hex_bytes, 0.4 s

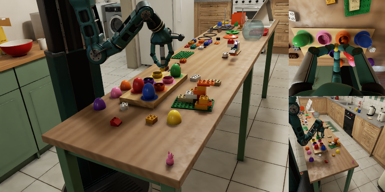R 52 351 1094, 0 100 0, -86 0 -51, 10, tips 0 -16 153, 11 6 153, -11 6 153. Base. Camera 487, -3 41 91, 100 8 0

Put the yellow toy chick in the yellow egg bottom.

42F6208C47FA7F948DFFF800800800800800800800800800800800800
